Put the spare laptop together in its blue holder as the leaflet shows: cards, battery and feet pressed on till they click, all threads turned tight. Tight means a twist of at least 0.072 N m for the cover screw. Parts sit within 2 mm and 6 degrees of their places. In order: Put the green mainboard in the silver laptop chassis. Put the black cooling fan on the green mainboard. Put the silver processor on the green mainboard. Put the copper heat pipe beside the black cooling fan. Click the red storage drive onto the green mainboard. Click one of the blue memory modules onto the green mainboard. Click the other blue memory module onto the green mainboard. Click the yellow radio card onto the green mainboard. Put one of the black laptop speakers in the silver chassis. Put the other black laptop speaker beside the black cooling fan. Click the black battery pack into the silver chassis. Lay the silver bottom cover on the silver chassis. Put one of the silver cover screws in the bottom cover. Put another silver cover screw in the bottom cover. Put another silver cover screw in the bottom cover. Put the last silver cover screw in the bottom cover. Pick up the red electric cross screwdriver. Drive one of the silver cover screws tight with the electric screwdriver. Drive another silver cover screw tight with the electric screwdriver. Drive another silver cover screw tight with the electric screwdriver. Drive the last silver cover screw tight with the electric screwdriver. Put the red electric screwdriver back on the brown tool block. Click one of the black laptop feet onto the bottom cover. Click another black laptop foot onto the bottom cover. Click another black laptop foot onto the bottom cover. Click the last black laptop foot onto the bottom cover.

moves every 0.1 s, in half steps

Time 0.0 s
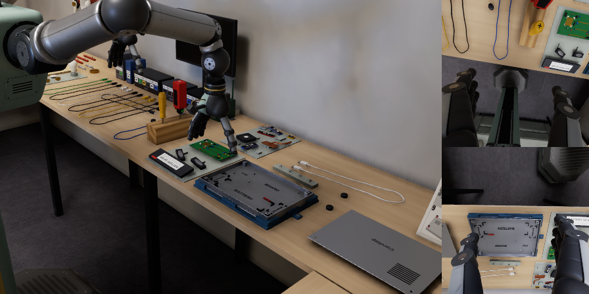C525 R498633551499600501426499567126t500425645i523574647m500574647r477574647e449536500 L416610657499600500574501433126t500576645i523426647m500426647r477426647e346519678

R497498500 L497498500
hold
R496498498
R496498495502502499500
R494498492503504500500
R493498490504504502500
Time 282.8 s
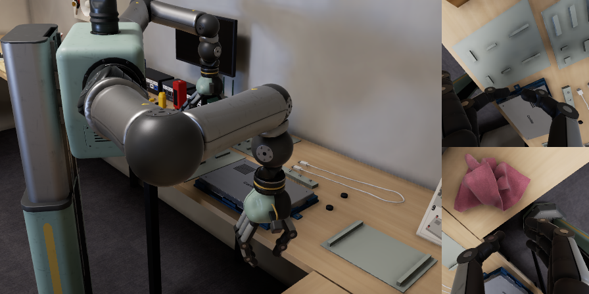C525 R525643439500600500402500482036t500472645i523526646m500526647r477526647e484560382 L492643624500600500598500518016t500518629i523397629m500484630r477398629e433558662

hold
L517506492
L538514484
L563526478
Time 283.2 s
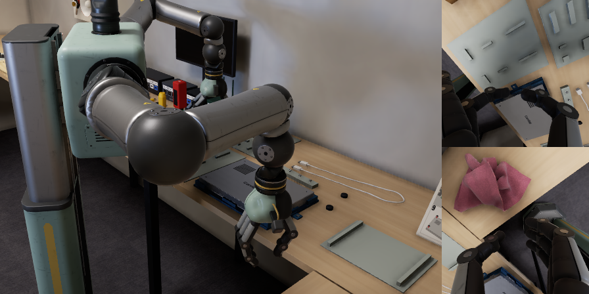C525 R526643439500600500402500482036t500472645i523526646m500526647r477526647e484560382 L497645623500600500598500518016t500518629i523397629m500484630r477398629e439554661

L581532472e598474474
L591536468e606488468
L591536468e601508468
L589536469
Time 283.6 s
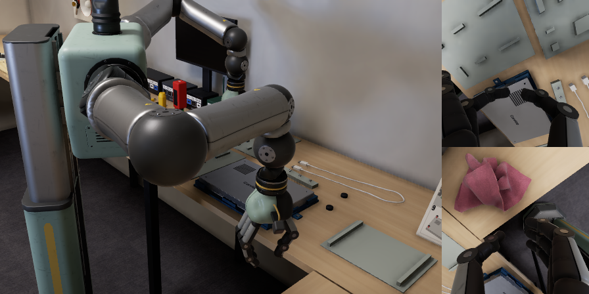C525 R526644439500600500402500482036t500472645i523526646m500526647r477526647e484560382 L516653616499600501598501518016t500518629i523397629m500484630r477398629e461551655

L587536470
L587534470
L587534470
L590538470
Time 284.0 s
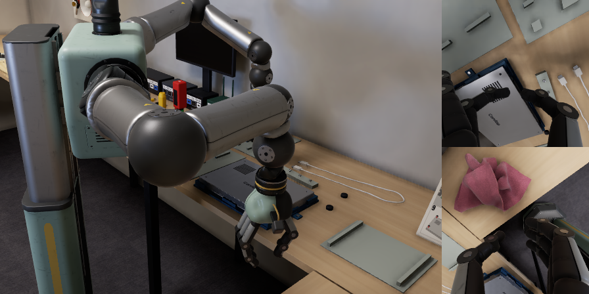C525 R526643439500600500402500482036t500472645i523526646m500526647r477526647e484560382 L533660610499600500598501518016t500518629i523397629m500484630r477398629e481554644

L588540471
L584542472
L580546473e561546442
L563540478e549546449
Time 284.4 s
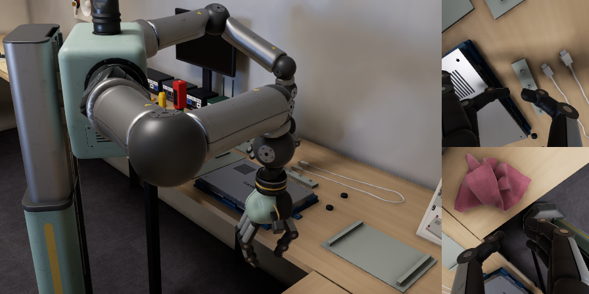C525 R526643439500600500402500482036t500472645i523526646m500526647r477526647e484560382 L555671603499600500598501518016t500518629i523397629m500484630r477398629e497562630

L542528486
L522514493
hold
hold
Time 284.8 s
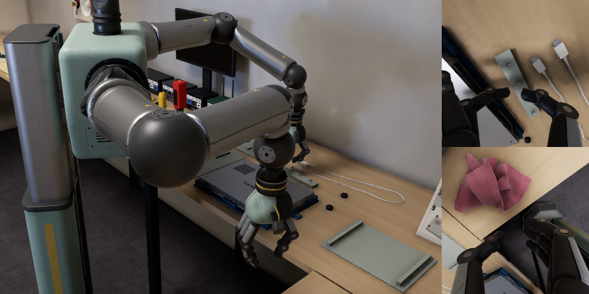C525 R526644439500600500402500482036t500472645i523526646m500526647r477526647e484560382 L561675600499600500598500518016t500518629i523397629m500484630r477398629e501566625

L497498502499500498500
hold
hold
hold
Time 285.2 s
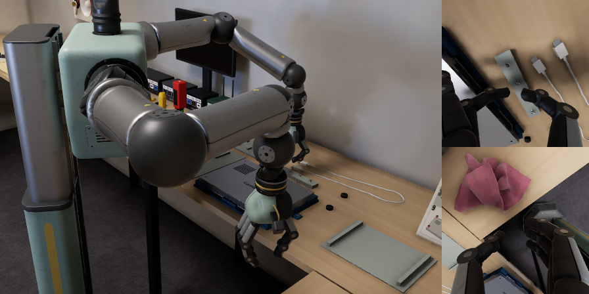C525 R526644439500600500402500482036t500472645i523526646m500526647r477526647e484560382 L561675601500600500598500518016t500518629i523397629m500484630r477398629e501566626

L500506500
L503516498
L502520496
L502520496
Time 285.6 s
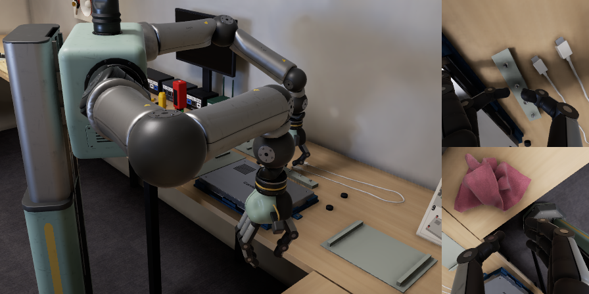C525 R526644439500600500402500482036t500472645i523526646m500526647r477526647e484560382 L562679600500600500598500518016t500518629i523397629m500484630r477397629e502568624

L502514499
L498512501i500501501
L497512500i500502502
L496514501i500503503
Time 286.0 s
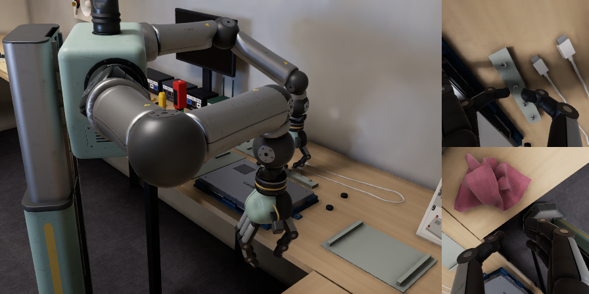C525 R526643439500600500402500482036t500472645i523526646m500526647r477526647e484560382 L563680600499600500598501517016t500518629i523394626m500484630r477395626e503570623

L496514501i500503503r500504504
L496512501i500503503r500505505
L496512501
Li500504504r500507506
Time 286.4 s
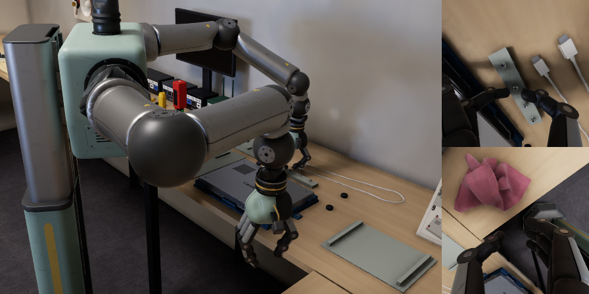C525 R526644439500600500402500482036t500472645i523526646m500526647r477526647e484560382 L563681600497600499598503517016t500518629i523394626m500484630r477394626e503570622

Lr500507507
Li500505504r500508507
Li500505505
Li500507506r500509508
Li500509507r500510508
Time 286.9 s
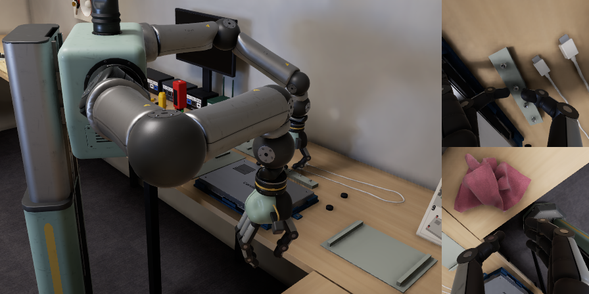C525 R526644439500600500402500482036t500472645i523526646m500526647r477526647e484560382 L563681600496600499598504517016t500518629i523394626m500484630r477394626e504570621

Li500509508
L497506502r500510509
L498490501r500509508
L498472501i500509508r500509508
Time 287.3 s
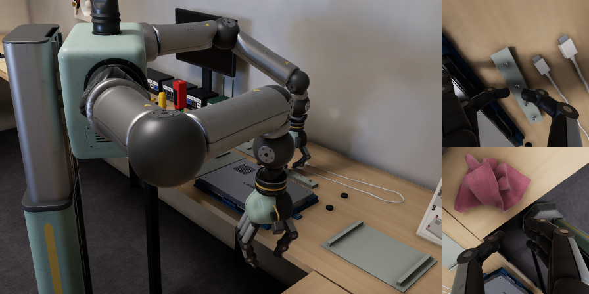C525 R526644439500600500402500482036t500472645i523526646m500526647r477526647e484560382 L562679599497600499598503517016t500518629i523400631m500484630r477399631e503570622

L500476503i500507506r500508507
L497490502i500499499r500501500
Li500495496r500495496
Li500494495r500494495
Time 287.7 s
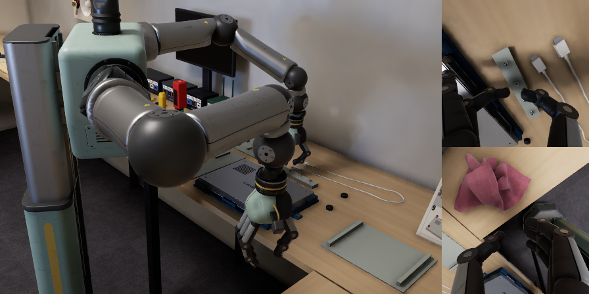C525 R526643439500600500402500482036t500472645i523526646m500526647r477526647e484560382 L562677600500600500598500517016t500518629i523400631m500484630r477401632e502568624

Lr500495495
Lr500498498
hold
hold
L497506500
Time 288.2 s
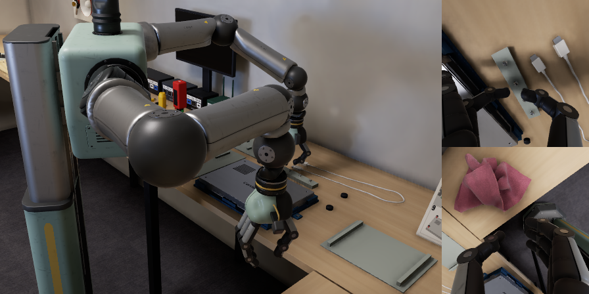C525 R526643439500600500402500482036t500472645i523526646m500526647r477526647e484560382 L563677600500600500598500518016t500518629i523397629m500484630r477400632e502568624

L497514500
L498516501
L498514501
L496516501r500498498
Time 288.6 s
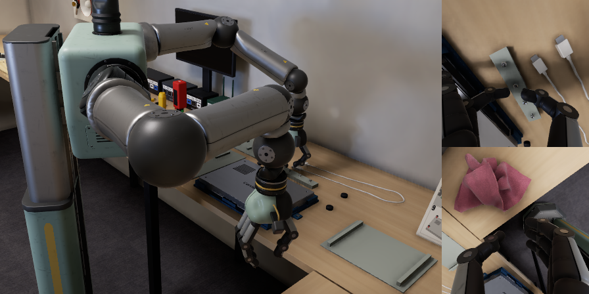C525 R526643439500600500402500482036t500472645i523526646m500526647r477526647e484560382 L563679599499600500598501518016t500518629i523397629m500484630r477398629e502569623

L496516501i500501501r500502502
L494516502i500501501r500502501
L494516502i500501501r500502501
Lr500502501
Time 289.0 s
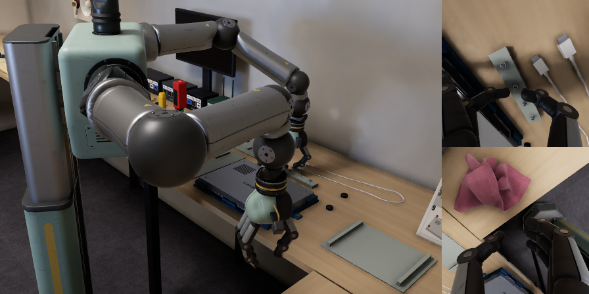C525 R526644439500600500402500482036t500472645i523526646m500526647r477526647e484560382 L563680599497600499598503518016t500518629i523396628m500484630r477396628e503570622

Li500501501r500503502
Lr500504503
Lr500504503
Lr500502501
Li500501500r500504503
Li500501500r500504503
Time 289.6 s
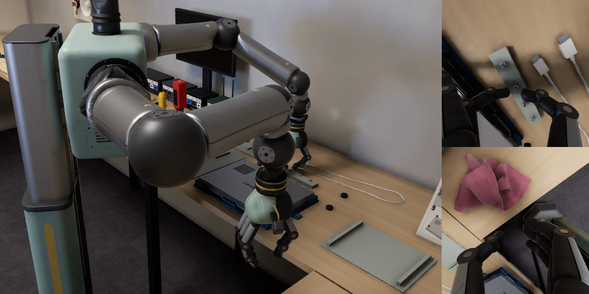C525 R526644439500600500402500482036t500472645i523526646m500526647r477526647e484560382 L563680599497600499598504518016t500518629i523397629m500484630r477397628e503570622

Li500502501r500504502
L494510502i500503502r500505502
L494492502i500503502
L496474501i500497496r500502499
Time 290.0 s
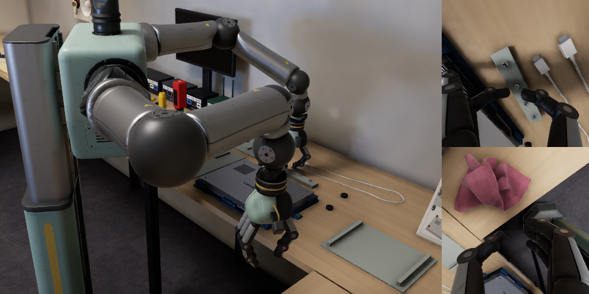C525 R526644439500600500402500482036t500472645i523526646m500526647r477526647e484560382 L562679599497600499598503517016t500518629i523402633m500484630r477399629e503570622

L497476502i500495494r500501498
L497488502i500493494r500497499
hold
Li500497498
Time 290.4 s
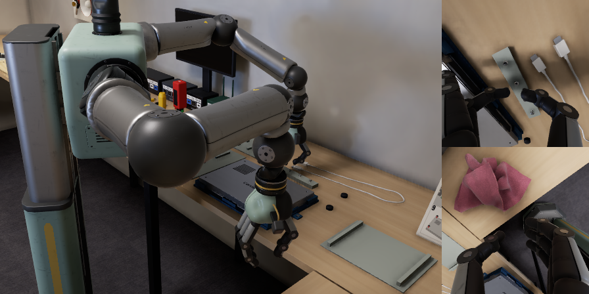C525 R526643439500600500402500482036t500472645i523526646m500526647r477526647e484560382 L562676600500600500598500518016t500518629i523399631m500484630r477400631e502568624

Li500497497
Li500498498r500498499
hold
hold
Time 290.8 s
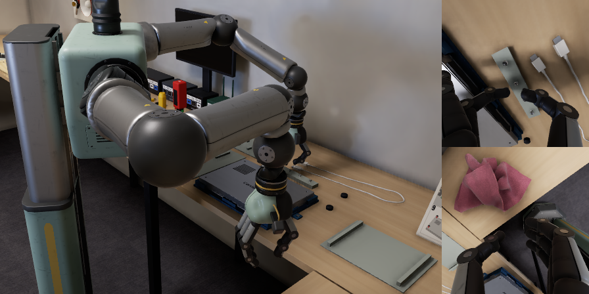C525 R526643439500600500402500482036t500472645i523526646m500526647r477526647e484560382 L563676600500600500598500518016t500518629i523397629m500484630r477397629e502568624

L498508501
L498516501
L497518500
L497514500
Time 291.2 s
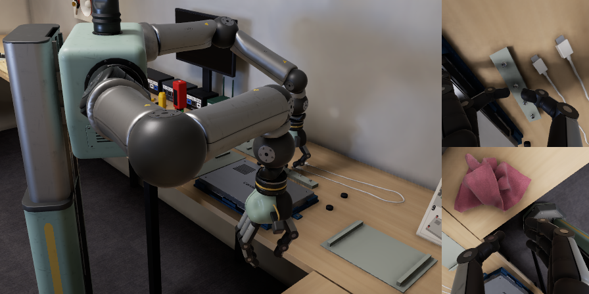C525 R526643439500600500402500482036t500472645i523526646m500526647r477526647e484560382 L563679600500600500598500518016t500518629i523397628m500484630r477396628e502569624

L496514501
L496516501i500501501
L496516501i500502502
L496514501
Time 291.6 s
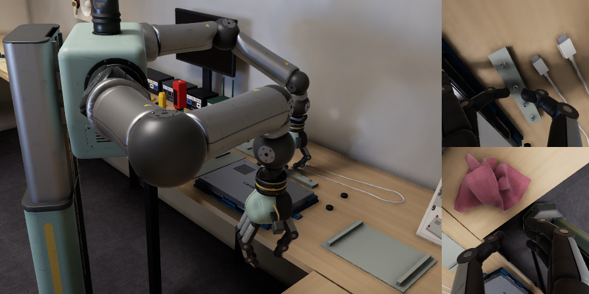C525 R526644439500600500402500482036t500472645i523526646m500526647r477526647e484560382 L563680599498600499598503517016t500518629i523395627m500484630r477394626e503570622

hold
L493512500r500504504
Li500504504r500505504
Li500505504
Li500505504
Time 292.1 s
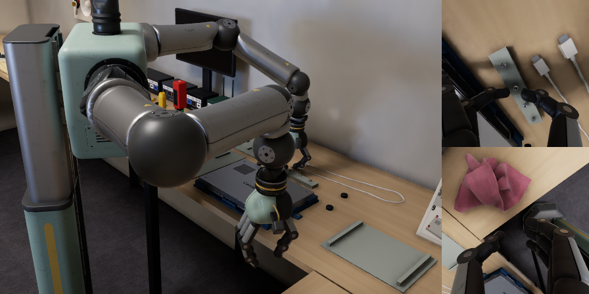C525 R526644439500600500402500482036t500472645i523526646m500526647r477526647e484560382 L563680599497600499598503517016t500518629i523395627m500484630r477395626e503571622

Li500505504
Lr500507506
hold
L497508502i500505505
L497490502
L496472501i500506505r500507506
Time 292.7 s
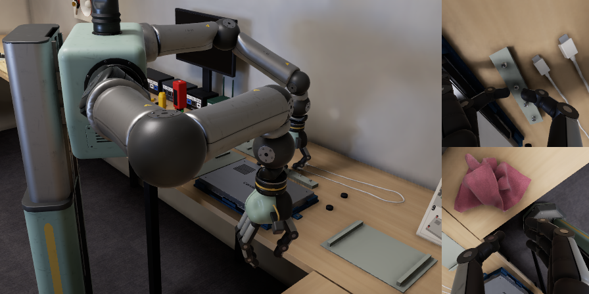C525 R526644439500600500402500482036t500472645i523526646m500526647r477526647e484560382 L562680599497600499598503517016t500518629i523397629m500484630r477397628e503570622

L497474502r500503503
L497488502i500499499
Li500496497r500498498
Li500496497r500497498
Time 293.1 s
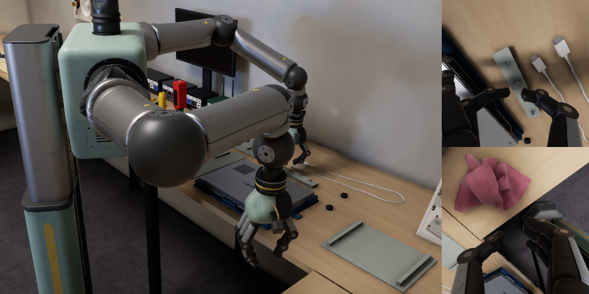C525 R526643439500600500402500482036t500472645i523526646m500526647r477526647e484560382 L562676600500600500598500517016t500518629i523398630m500484630r477400631e502568624

hold
hold
L498508501
L498516501
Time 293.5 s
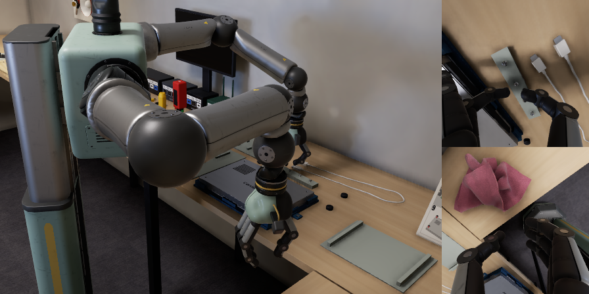C525 R526643439500600500402500482036t500472645i523526646m500526647r477526647e484560382 L563677600500600500598500518016t500518629i523398629m500484630r477397629e502568624

L498518501
L498514501
L497512500i500499499
L497514500i500499499
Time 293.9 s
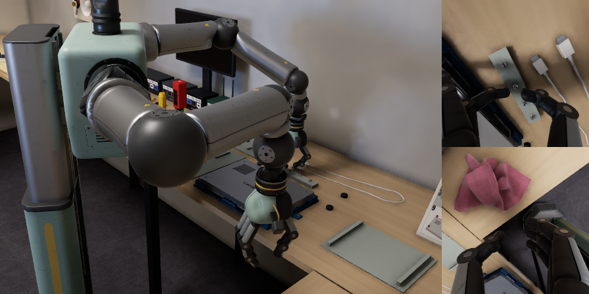C525 R526643439500600500402500482036t500472645i523526646m500526647r477526647e484560382 L563680599499600500598501517016t500518629i523396628m500484630r477395627e503570623

L496516501i500499499
L496514501i500499499r500503503
Lr500504504
L493512500r500505504
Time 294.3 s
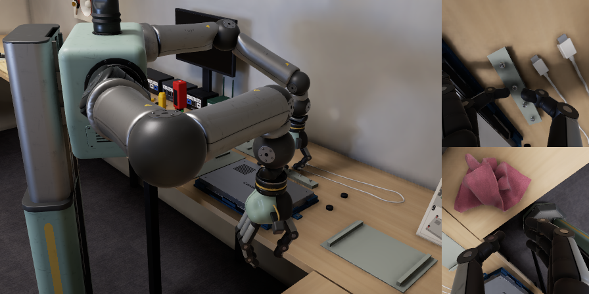C525 R526644439500600500402500482036t500472645i523526646m500526647r477526647e484560382 L563680600497600499598503517016t500518629i523395627m500484630r477394626e503571622

Li500501500r500506505
hold
Li500501501r500505504
L496510501i500502501
Li500500499r500505505
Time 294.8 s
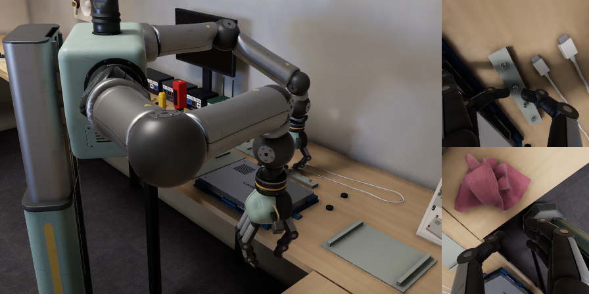C525 R526644439500600500402500482036t500472645i523526646m500526647r477526647e484560382 L563681600497600499598503517016t500518629i523397629m500484630r477395626e503571622

Li500501500
L496508501i500500499r500506506
L496490501i500500499r500507507
L496472501i500500499r500509508e491474514
L496474501i500499498r500508506e491480512
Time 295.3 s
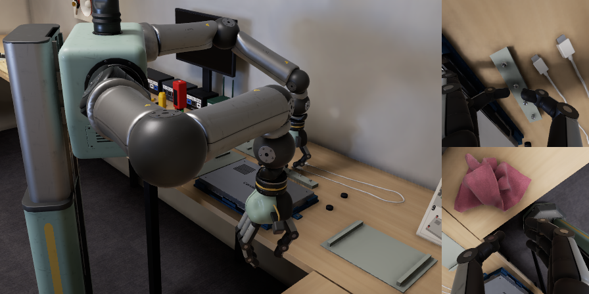C525 R526644439500600500402500482036t500472645i523526646m500526647r477526647e484559382 L563678599498600500598502517016t500518629i523401632m500484630r477399631e503569623

Li500496496r500501501e496490505
Li500496496r500496497
Li500496496r500495496
hold
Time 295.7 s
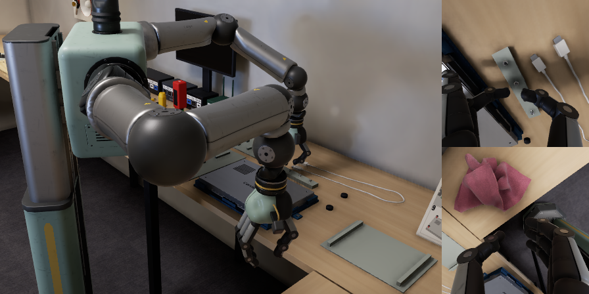C525 R526643439500600500402500482036t500472645i523526646m500526647r477526647e484559382 L562677600500600500598500518016t500518629i523402633m500484630r477399630e502567624

Lr500499499
Lr500498498
Li500494494
L498496501
L498486501i500496496r500497497
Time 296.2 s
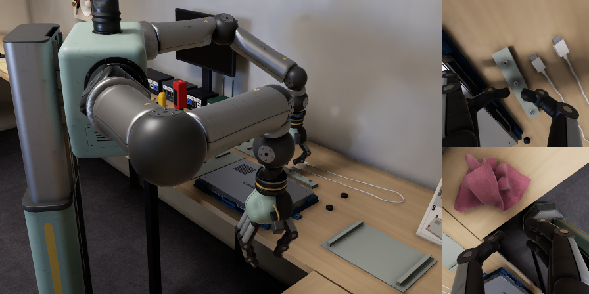C525 R526643439500600500402500482036t500472645i523526646m500526647r477526647e484559382 L563676600500600500598500518016t500518629i523401632m500484630r477399631e502567624

L498476501500504500500i500496496
L497476500500524500500
L497484500500546500500i500496496
L498496501500562500500e502496496
